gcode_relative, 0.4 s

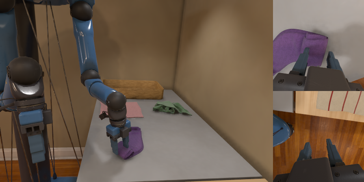R 403 -352 983, 22 -9 -97, 74 -63 23, 40. L 476 -20 836, 5 14 -99, -37 -92 -15, 47. Base. Camera 809 -650 1306, -38 88 -28, 91 42 6

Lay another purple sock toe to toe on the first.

T2 G91 G1 X1.1 Y1.2 Z-16.9 A0.6 B-0.4 C0.0 S38.3
